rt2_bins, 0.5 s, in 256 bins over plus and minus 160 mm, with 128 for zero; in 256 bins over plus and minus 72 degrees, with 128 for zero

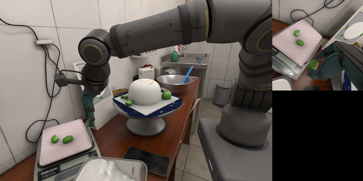R 532 151 960, -5 23 -97, 63 -75 -21, 18, tips 13 17 104, 13 59 105, 5 37 56. Base. Camera 324 469 1182, 20 -91 -35, -98 -20 -3

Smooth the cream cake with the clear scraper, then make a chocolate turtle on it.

0 34 55 141 118 128 57 246 128 128 128 128 128 128 128 128 128 128 128 128
